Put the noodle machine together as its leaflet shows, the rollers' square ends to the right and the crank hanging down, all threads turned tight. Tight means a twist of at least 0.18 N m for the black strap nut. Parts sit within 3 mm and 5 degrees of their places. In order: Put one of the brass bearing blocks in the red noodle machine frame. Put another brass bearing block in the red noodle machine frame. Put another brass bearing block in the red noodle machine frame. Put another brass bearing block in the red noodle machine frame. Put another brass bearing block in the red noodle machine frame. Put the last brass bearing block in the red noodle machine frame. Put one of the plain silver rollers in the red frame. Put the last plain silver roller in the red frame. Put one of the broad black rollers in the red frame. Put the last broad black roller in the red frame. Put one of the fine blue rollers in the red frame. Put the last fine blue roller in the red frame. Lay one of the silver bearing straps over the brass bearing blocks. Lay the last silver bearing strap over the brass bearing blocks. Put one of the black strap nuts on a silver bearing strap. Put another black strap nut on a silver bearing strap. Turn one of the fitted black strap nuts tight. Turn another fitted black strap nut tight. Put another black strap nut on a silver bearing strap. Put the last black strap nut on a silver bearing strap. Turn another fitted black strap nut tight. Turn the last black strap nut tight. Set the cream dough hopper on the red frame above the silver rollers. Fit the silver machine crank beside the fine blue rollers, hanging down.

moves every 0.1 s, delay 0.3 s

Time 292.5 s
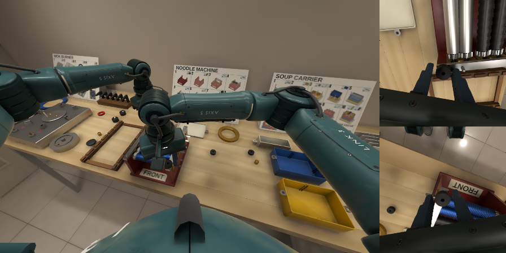C543 R483592304501600501409501459034e557542311 L456591361500600500455500411034e410530303 E500542

R500500500500466500500 L500500500500466500500
hold
hold
hold
R500500500500500500466 L499500500500500500466
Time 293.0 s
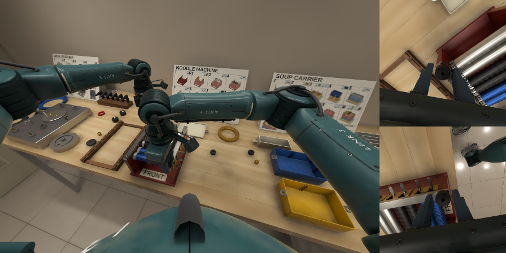C543 R483592305501600501480501402034e557542311 L456591361500600500546500411034e410528303 E500542

hold
L500500500
hold
hold
hold
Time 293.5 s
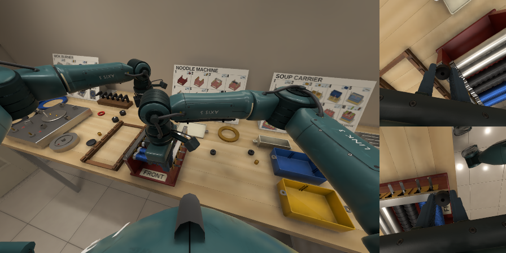C543 R483592305501600501480501402025e557542311 L456591361500600500546500411025e410528303 E500542

R500500500500513500500 L500500500500513500500
R500500500500536500500 L500500500500536500500
R500500500500552500500 L500500500500551500500e500500500
R500500500500556500500 L500500501500556500500
R500500500501557500500 L500500501500557500500
R500500500501557500500 L500500501500557499500
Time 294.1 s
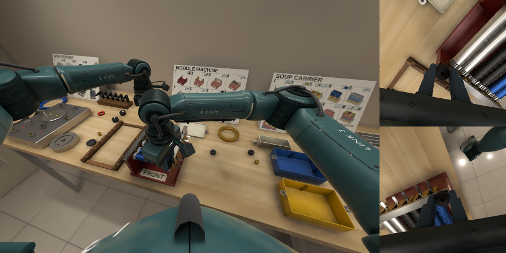C543 R483592305501600500447501415025e557542311 L456591361500600500513500401024e410529303 E500542

R500501500500557500500e500503500 L500500501500557499500
R500501500500558499500 L500500502500558500500
R500501500500557499500 L501500502500558500500
R500501500500557499500 L501500502500557499500e501500501
R500501500501557499500e500503500 L501500502500557499500
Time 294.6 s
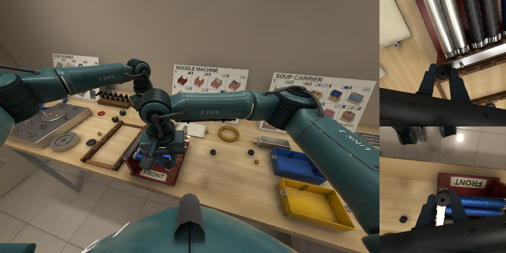C543 R483591305500600500400500505025e557542311 L456590360500600500419500441024e409530303 E500542

R500501500501557499500 L501500502501557499500
R500501500500557499500 L502500502501557499500
R500501500500557500500 L502500502500558499500
R500501500500557500500 L502500502500557499500
R500501500500558500500 L502500502500557499500
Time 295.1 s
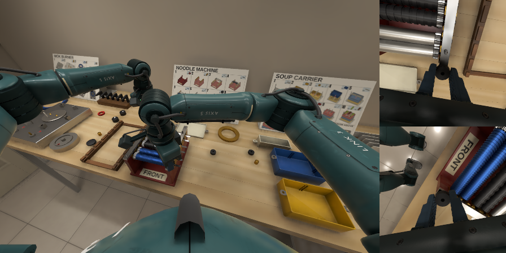C543 R483592305501600501467500594025e557543311 L456591360499600500415500553024e409532303 E500542

R500501500500557500500 L502500502500557498500
R500501500501557499500 L503500501500558498500
R500501500501558499500 L503500501500558499500
R500501500501558500500e499505500 L503500501499558499500e501499500
R500501500501557500500 L503500501499557499500
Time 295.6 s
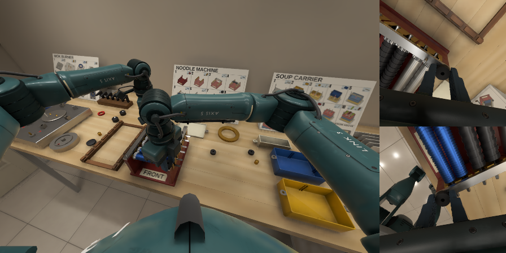C543 R483592305500600500567499574025e557544311 L455591361499600500505500600024e409534303 E500542

R500501500500557499500 L503500500499558499500
R500501500500557499500 L502500500499557499500
R500501500500558499500 L502500500499558499500
R500501500501557499500 L502500500500558499500
R500501500501557499500 L502500500500558500500
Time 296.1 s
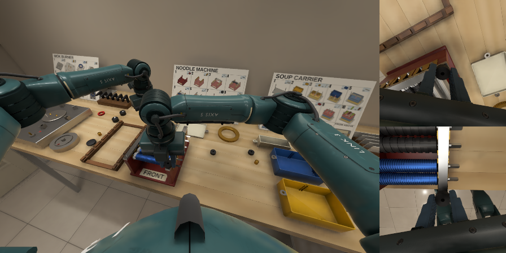C543 R483592305500600500597500476025e557546310 L456591361500600500590500543024e409535303 E500542

R500501500500544499510 L502500500500544500510
R500501500500522500509 L501500500500521500500
hold
hold
R500500501500487500500 L500501500500487500500
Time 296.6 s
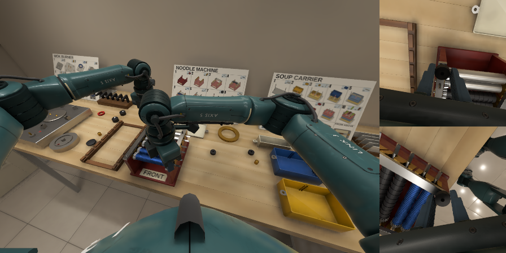C543 R483592304501600500549500413032e557546310 L456591361500600500593500463032e409536303 E500542

R500499501500464500500 L500500500500465500500
R500499500500449500500 L500500500500449500500e500497500
R500500500500444500500 L500500500500444500500
R500500500500443500500 L501500500500443500500
R500500500499443500500 L500500500500442500500
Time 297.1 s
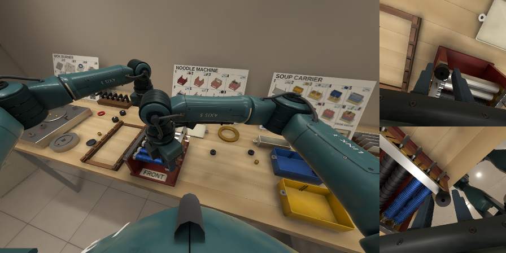C543 R483592305500600501581500442034e557546310 L456591361500600500600500506034e409536303 E500542

R500500500499443500500 L500500500500442500500e500495499
R500500500500443500500 L500500500500442500500
R500500500500444500500 L500499500500443500500
R500500500500443500500 L500500500500443500500
R500500500499443500500 L500500500500444500500
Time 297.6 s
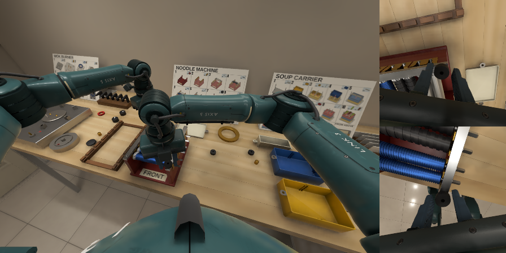C543 R483592305501600500594499533034e557544310 L456591361500600500552500585034e409534303 E500542

R500500500499444500500 L500500500500444500500
R500500500499444501500 L500500500500443501500
R500500500500443501500 L500500500500442501500
R500500500500443500500 L500500500500442500500
R500500500500443500500 L500500500500443500500e500494499
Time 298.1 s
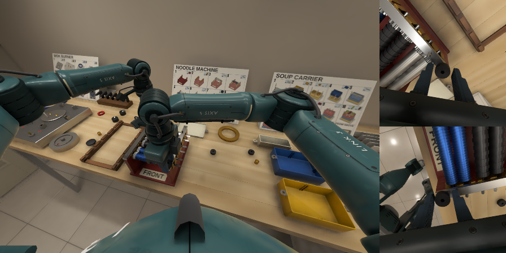C543 R483592305501600500517499598034e557543311 L456591361500600500450500587034e409533303 E500542

R500500500499443500500 L500500500500444501500
R500500500499444500500 L500500500500443501500
R500500500500443500500 L500500500500442500500
R500500500500443500500 L500500500501443500500
R500500500499443500500 L500500500500443501500
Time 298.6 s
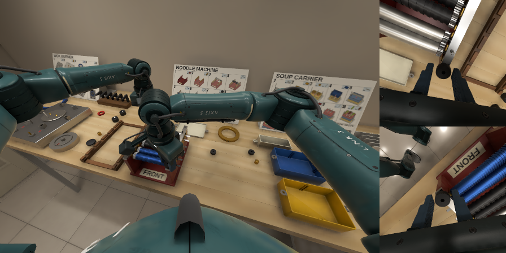C543 R483592305501600500416501554034e557543311 L456591361500600500401500487034e410531303 E500542

R500500500499444500500 L500500500500443500500
R500500500500443500500 L500500500500443500500
R500500500500443500500 L499500499500443500500
R500500500499443500500 L500500500500442500500
R500500500499444500500 L500500500500443500500e502492500
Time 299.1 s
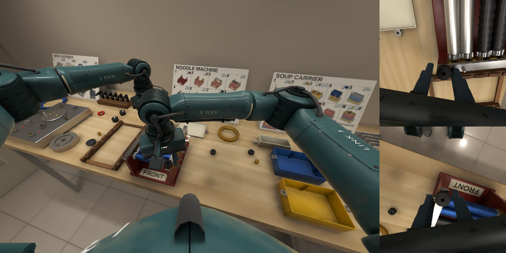C543 R483592305501600500408501462034e557542311 L456591361500600500455500411034e410530303 E500542

R500500500500456500500 L500500500500456500500
R500500500500478500500 L500499500500478500500
hold
hold
hold
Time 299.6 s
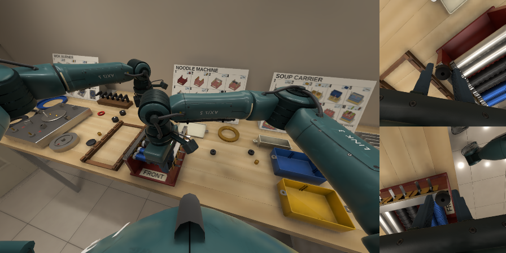C543 R483592305501600501475501403034e557542311 L456591361500600500544500410034e410527302 E500542

R500500500500500500466 L500500500500500500466
hold
hold
hold
hold
hold
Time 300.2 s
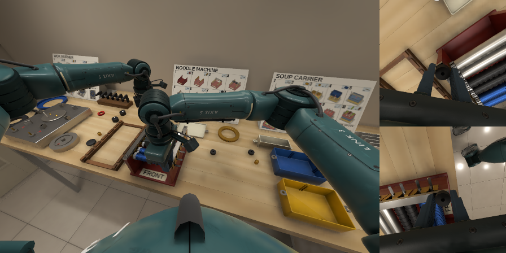C543 R483592305501600500477501403025e557542311 L456591361500600500546500411026e410527302 E500542

R500500500500512500500 L500500500500512500500
R500500500500532500500 L500500500500533500500
R500500500501545500500 L500501500500548500500
R500500500501549500500 L500501501500552500500
R500500500501550500500 L500501501500553500500
R500500500501550500500 L500501501500552500500
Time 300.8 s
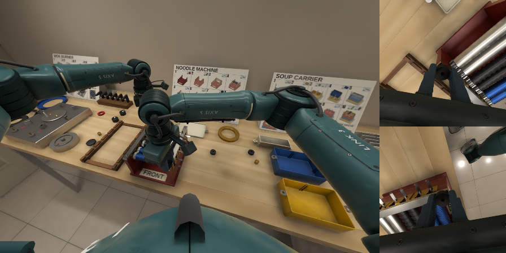C543 R483592305501600500448501415024e557542311 L456591361500600500516500401025e410528302 E500542

R500500500501551500500 L500501501500553500500
R500501500500550499500 L500501502500553500500
R500501500500550499500 L500501502500552500500
R500501500500551499500 L500501502500553500500
R500501500500550499500e500503500 L501501502500553500500
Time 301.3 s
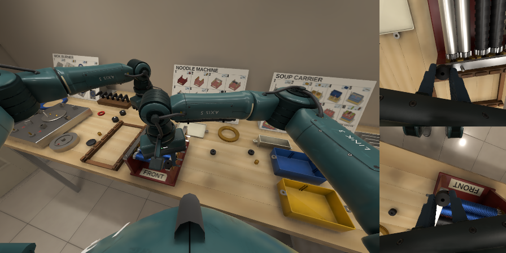C543 R483592305500600500400500492024e557542311 L456591360500600500426500432025e409531303 E500542

R500501500500550499500 L501501502500552499500
R500501500500551499500 L501501502500553499500
R500501500500550499500 L502501502500553499500
R500501500500550499500 L502501502500553499500e502498501
R500501500500550499500 L502501502500552499500
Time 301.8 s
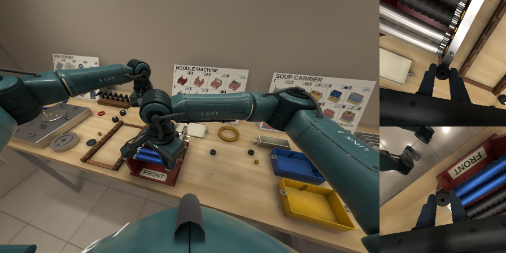C543 R483592305500600500435500576024e557543311 L456591360500600500403500524025e409533303 E500542

R500501500500539500500 L502501502500541499500
R500501500500519500500 L503501502500520499500
hold
hold
L503501501500518499500
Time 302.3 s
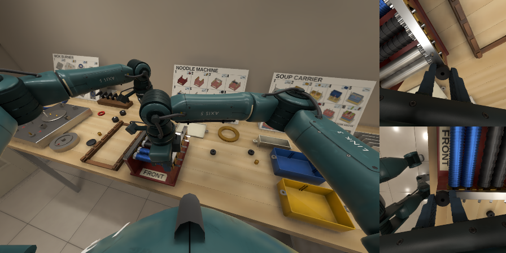C543 R483592305500600500510500599024e557543311 L455591361499600500454500589025e409532303 E500542

L503501501500536499500
L503501501499542499500
L503501501499542499500
L503501501499543499500
L503501501499542499500
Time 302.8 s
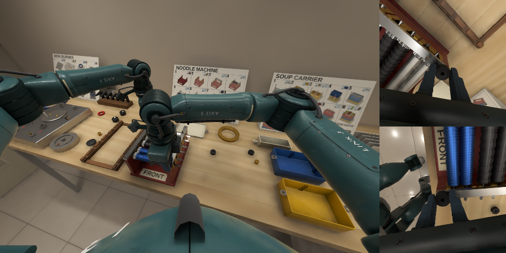C543 R483592305500600500512500599024e557543311 L455591361499600500488500599025e409533303 E500542

L503500500499531499500
L503500500500521499500
R500500500500500500500 L500500500500492500500
hold
hold
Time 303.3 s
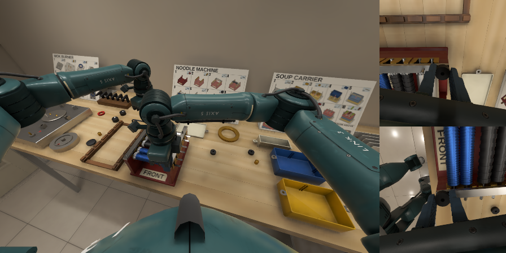C543 R483592305500600500512500599024e557543311 L455591361499600500550500587025e409534303 E500542

hold
hold
L501500500500506500500
L500500500500512500500
L500500500500510500500
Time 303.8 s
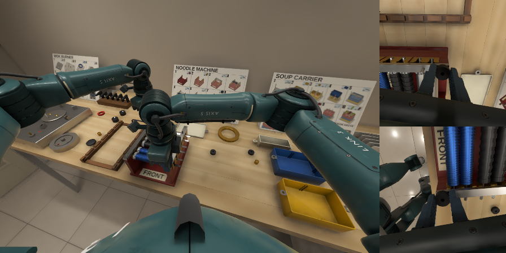C543 R483592304500600500512500599024e557543311 L455591361499600500544500590024e409534303 E500542

L500500500500505500500
hold
hold
hold
R500500500500519500500
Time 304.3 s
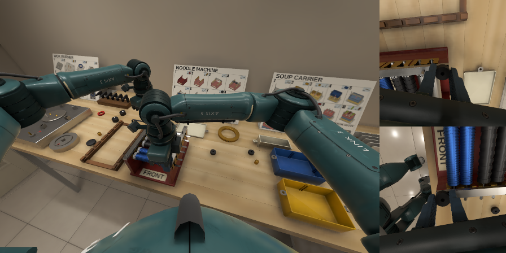C543 R483592304500600500512500599024e557543311 L455591361499600500553500585024e409534303 E500542

R500500500500537500500
R500500500500544500500
R500500500500545500500
R500500500500545500500
R500500501500543499500
R500500501500533499500
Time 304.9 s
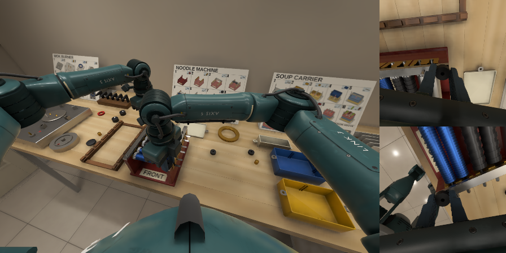C543 R483592304500600500560500580024e557543311 L455591361499600500554500584024e409534303 E500542

R500500500500486500500 L500500500500500500500
hold
hold
hold
hold
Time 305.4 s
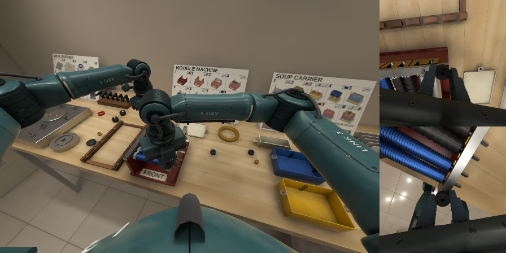C543 R483592305500600500581500558024e557543311 L455591361499600500554500584024e409534303 E500542

R500500500500506500500
R500500500500512500500
R500500500500510500500
hold
hold
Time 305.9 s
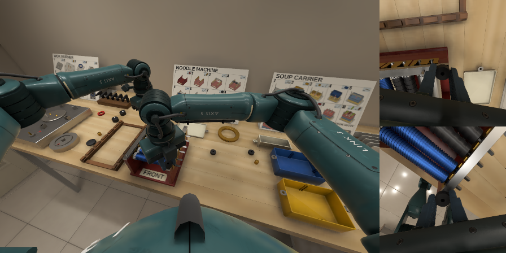C543 R483592304500600500585500553024e557543311 L455591361499600500554500584024e409534303 E500542

hold
hold
L500500500500500500512
hold
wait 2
L500495500
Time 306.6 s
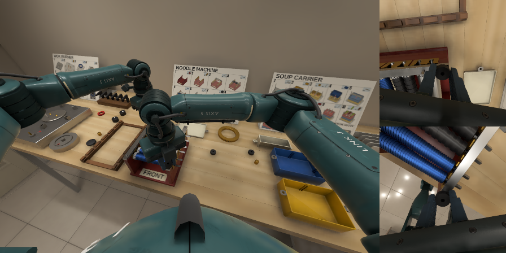C543 R483592305500600500586500551024e557543311 L455591361499600500554500584033e409534303 E500542

L500485500
L500478500
L500475500
L498478498
L495485493
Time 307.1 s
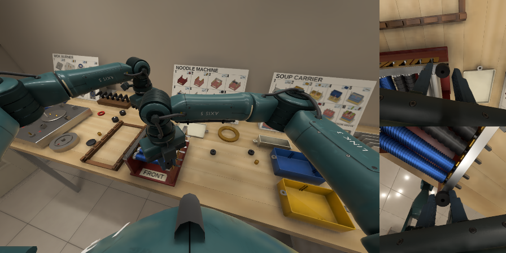C543 R483592304500600500586500551024e557543311 L455587361500600500554500584036e409532302 E500542

L489491485
L481493474
L474493466
L470492461
L470492459
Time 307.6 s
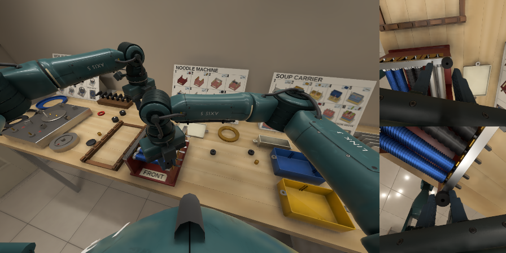C543 R483592304500600500586500550024e557543310 L452578356499600501554500584036e402529298 E500542

L469492459
L469492459
L470492459
L472492462
L476493468e481500467
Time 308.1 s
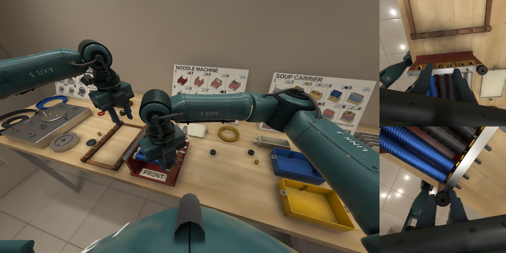C543 R483592305500600500586500550024e557543311 L436574335500600501554499584036e382529280 E500542

L481495475
L487497483
R500500500500501500512 L493498491
hold
hold
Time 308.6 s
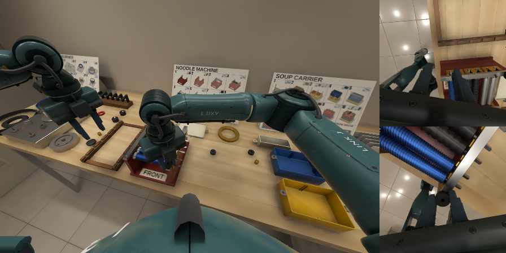C543 R483592305500600500586500550024e557543311 L423570317500600501554499584036e372530264 E500542

hold
R500495500
R500485500
R500477500
R500475499
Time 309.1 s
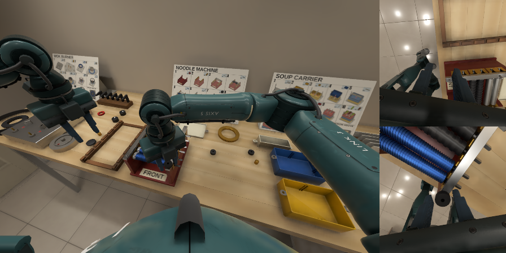C543 R483592304500600500587500550036e557543311 L422570316500600500554500584036e372530263 E500542

R503480501500499500508
R509489503500497500500
R520498507500495500500
R532503511500492500500 L500500500
R542507514500490500500
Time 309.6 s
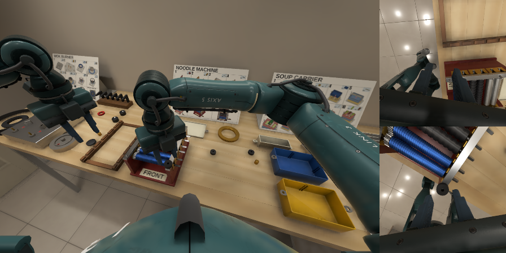C543 R483582305500600500587500550036e557538311 L422570316500600500554500584036e372530263 E500542

R547508516500489500500
R549509517500488500500
R549508517500488500500
R549508517500488500500
R549509517500487500500
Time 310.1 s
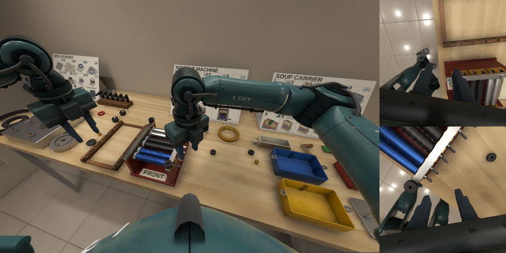C543 R504584312500600500576500565044e581541307 L422570316500600500554500584036e372531263 E500542

R549509517500487500500
R550508517500488500500
R550508517500488500500
R549509517500488499500
R549509517500487499500
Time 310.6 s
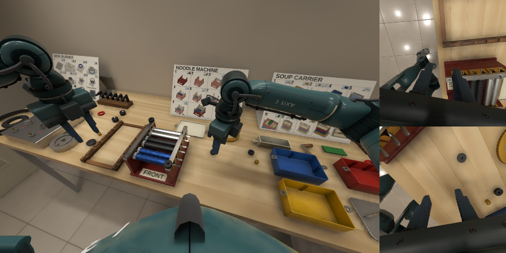C543 R528588320499600500561500579044e600544298 L422570316500600500554500584036e372531263 E500542

R550508517500487500500
R546509516501488500500
R542511515501489500500
R534515512500492500500
R525522509500494500500
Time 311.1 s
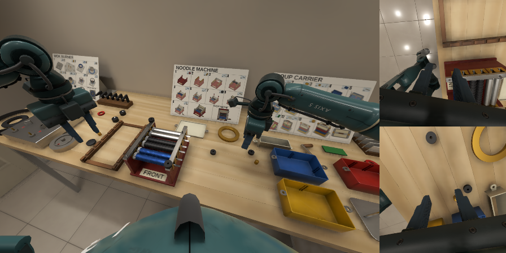C543 R556592329499600500541500591044e616545284 L422570316500600500554500584036e372531263 E500542

R515524505500496499500
R506519502
R501512500
R500505500
hold
